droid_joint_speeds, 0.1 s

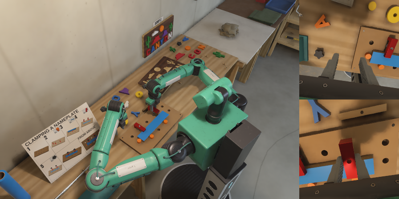R joints 89 14 -86 104 90 -93 78, 484 48 98, -2 1 -100, 21 -98 -1, 25. L joints 122 78 -101 128 -72 102 -116, 405 369 215, 1 0 -100, 23 -97 0, 44. Torso joints 580. Base. Camera -339 731 1397, 52 -41 -75, -62 -78 0

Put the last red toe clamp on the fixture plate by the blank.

[0.00, 0.00, 0.00, 0.00, 0.00, 0.00, 0.00, 1.00, 0.00, 0.00, 0.00, 0.00, 0.00, 0.00, 0.00, 0.60, 0.000, 0.000, 0.000, 0.00]
